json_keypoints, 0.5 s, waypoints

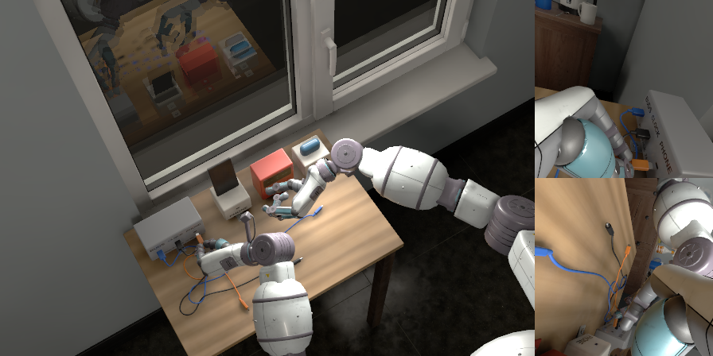R 918 50 94, 64 64 -41, -73 68 -8, 14, tips 22 33 153, 23 82 154, 9 54 92. L 914 263 46, 74 7 -66, 17 -98 9, 0, tips 19 -47 154, 25 -66 155, 9 -55 83. Base. Camera 81 417 1946, 43 -19 -88, -51 -86 -7
{"right": {"points": [840.7, -27.2, 143.5, 930.6, 38.5, 95.7, 905.5, 61.8, 92.8], "thumb": [21.6, 33.5, 152.9], "index": [23.3, 82.4, 154.5], "middle": [8.9, 54.0, 92.4]}, "left": {"points": [824.8, 255.2, 126.2, 915.8, 253.2, 47.3, 912.5, 272.9, 45.5], "thumb": [19.2, -47.2, 153.6], "index": [24.8, -66.0, 155.3], "middle": [8.6, -54.5, 83.0]}, "base": [0.0, 0.0, 0.000]}

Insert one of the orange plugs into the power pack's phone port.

{"right": {"points": [840.7, -27.4, 143.4, 930.6, 38.5, 95.6, 905.6, 61.6, 92.8], "thumb": [21.8, 33.3, 152.9], "middle": [8.9, 54.1, 92.6]}, "left": {"points": [840.6, 256.4, 141.9, 920.6, 251.6, 52.0, 915.4, 270.9, 48.7], "thumb": [22.3, -56.6, 150.8], "index": [26.2, -57.2, 152.3], "middle": [8.6, -54.5, 82.9]}}
